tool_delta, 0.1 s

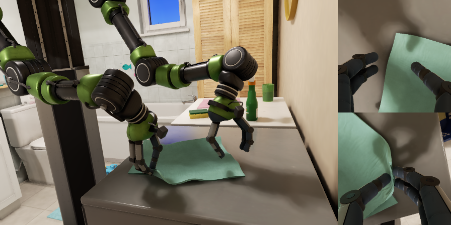R -82 295 586, 2 100 1, -63 2 -78, 2, tips 0 -15 146, 12 5 147, -12 5 148. L 153 278 625, 15 98 -11, -97 12 -22, 52, tips 0 35 146, 12 -34 146, -12 -34 147. Camera 1191, -2 25 97, 100 9 0

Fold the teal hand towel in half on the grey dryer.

R500500500500500500498t500510497i500494497m500491496 L500500507495496499499t500500501i500501500m500500501
